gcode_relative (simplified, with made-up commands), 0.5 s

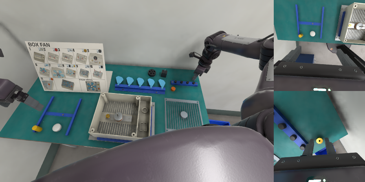R 477 -565 24, 0 0 -100, 59 -81 0, 34. L 400 285 299, 0 0 -100, -42 -91 0, 110. Base. Camera 121 -23 650, 51 -17 -85, -32 -95 0

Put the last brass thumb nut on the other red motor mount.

T1 G91 G1 X-0.4 Y0.4 Z-7.5 A0.0 B0.0 C0.0 S7.6
